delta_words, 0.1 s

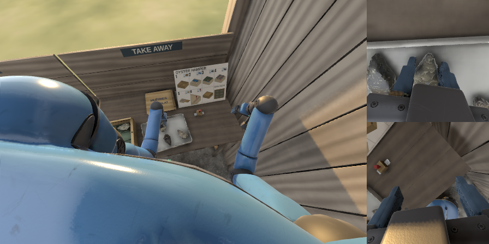R 334 603 363, 5 93 37, 93 9 -36, 94. L -165 851 430, 0 100 0, 100 0 6, 41. Base. Camera 878, 0 89 46, 100 0 0

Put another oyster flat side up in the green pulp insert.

R right 0 L up 9 close 10 B500500500
